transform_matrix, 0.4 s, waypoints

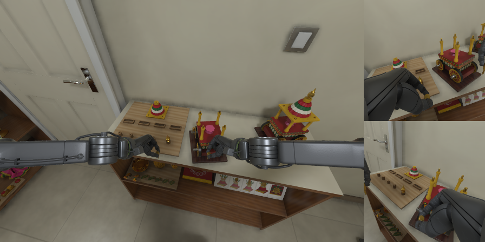R 432 -98 141, -5 50 -87, 99 10 0, 2, tips 13 28 104, 14 47 105, 6 38 53, -9 36 47, -18 35 42. L 432 93 143, -5 -50 -86, -99 11 0, 1, tips 13 -30 104, 13 -49 106, 6 -38 53, -8 -36 47, -18 -35 43. Base. Head 0 45. Camera 134 2 608, 70 0 -71, 0 -100 0
right matrix: -0.089 0.995 -0.053 0.432 0.861 0.104 0.498 -0.098 0.501 -0.001 -0.866 0.141; gripper: 0.002; thumb: 0.013 0.028 0.104; index: 0.014 0.047 0.105; middle: 0.006 0.038 0.053; ring: -0.009 0.036 0.047; little: -0.018 0.035 0.042
left matrix: -0.092 -0.994 -0.055 0.432 -0.860 0.107 -0.499 0.093 0.502 0.002 -0.865 0.143; gripper: 0.001; thumb: 0.013 -0.030 0.104; index: 0.013 -0.049 0.106; middle: 0.006 -0.038 0.053; ring: -0.008 -0.036 0.047; little: -0.018 -0.035 0.043
base: 0.000 0.000 0.000
head: 0.002 0.787

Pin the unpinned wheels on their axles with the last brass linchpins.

right matrix: -0.090 0.995 -0.054 0.433 0.861 0.105 0.498 -0.098 0.501 -0.001 -0.866 0.141; gripper: 0.000; thumb: 0.015 0.041 0.100; index: 0.015 0.036 0.100; little: -0.018 0.034 0.043
left matrix: -0.091 -0.994 -0.055 0.433 -0.860 0.106 -0.499 0.093 0.502 0.002 -0.865 0.142; gripper: 0.000; thumb: 0.015 -0.043 0.100; index: 0.016 -0.035 0.100
base: -0.010 -0.102 0.030
